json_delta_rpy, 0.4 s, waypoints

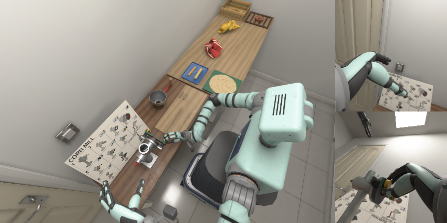R 410 151 171, 63 76 -16, 25 0 97, 23, tips 13 20 105, 17 56 106, 3 56 105. L 370 419 515, 61 -61 -50, -77 -60 -22, 81, tips 13 10 103, 18 -89 104, 3 -89 105. Base. Camera 244 391 982, 27 -43 -86, -85 -53 0

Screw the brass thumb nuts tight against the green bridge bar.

{"right": {"position": {"x": 0.0, "y": -0.4, "z": 0.4}, "rotation": {"roll": 0.0, "pitch": 6.5, "yaw": 0.0}, "grip": 0.20, "thumb": {"thumb_x": 0.3, "thumb_y": 7.4, "thumb_z": -2.0}, "index": {"index_x": 0.1, "index_y": -7.3, "index_z": -1.8}, "middle": {"middle_x": 0.0, "middle_y": -5.0, "middle_z": 0.0}}, "left": {"position": {"x": -0.5, "y": -0.4, "z": 0.2}}, "base": {"forward": -0.1, "left": 0.0, "turn_left": 0.0}}
